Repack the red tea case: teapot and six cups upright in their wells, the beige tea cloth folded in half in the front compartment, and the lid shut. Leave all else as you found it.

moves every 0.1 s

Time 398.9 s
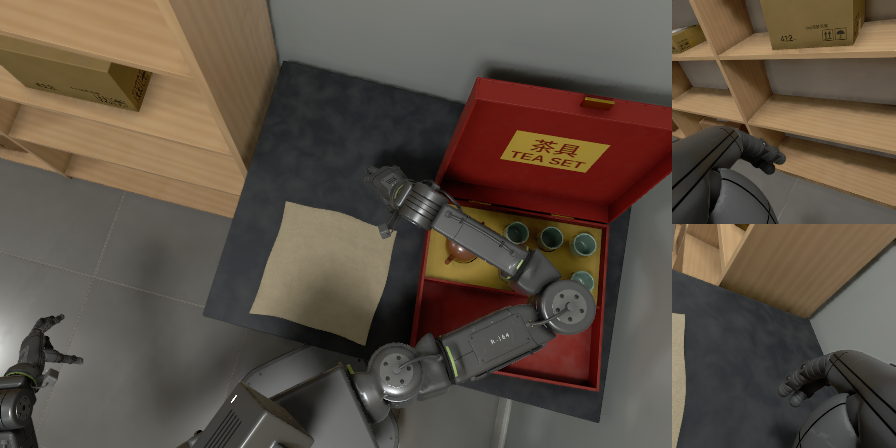C577 R528790332500600500446500584066t513500604i520578605m505579605r492534555l482533550e601747268 L369796260541589521553495416081t513511603i520411604m505410605r491467556l482467550e375785161

L554503560508505478500e495533554
L563496564507507479500e495529562
L571489566506510481500e494522568
L578483565505512483500e493514574
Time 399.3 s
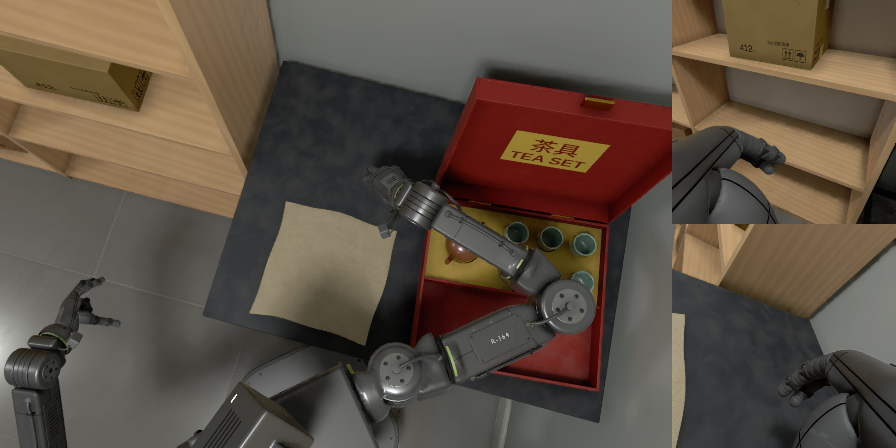C577 R528790333500600500445500584066t513500604i520578605m505579605r492534555l482533550e601747268 L388795279561576522545490411081t513511603i520411604m505410605r491467556l482467550e374794179

L585477562504515486500e493504578
L590473556502516490500e493494581
L593472549500517495500e493483582
L593473540499517499500e494472581
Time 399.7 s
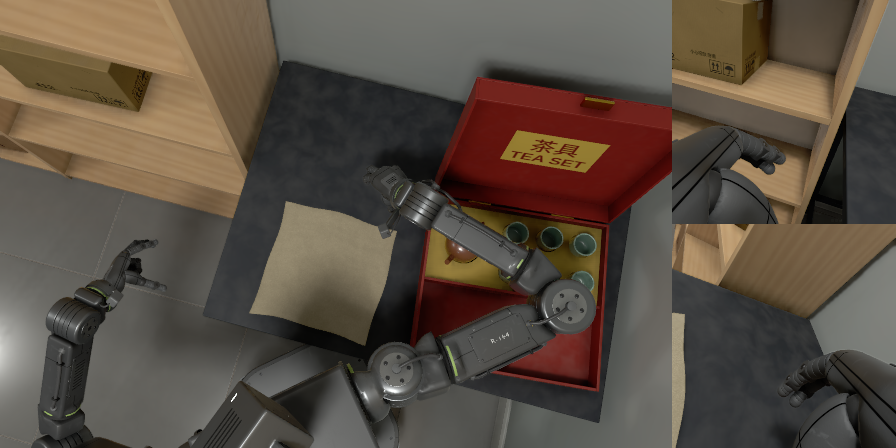C577 R528790333500600500446500584066t513500604i520578605m505579605r492534555l482533550e601747268 L416788296572569512529487405081t513511603i520411604m505410605r491467556l482467550e372794203

L590477531497517504500e496462578
R500499498 L584482522496515509500e498452573
L575488515496513513500e501444567
L563495509496510517500e503438559
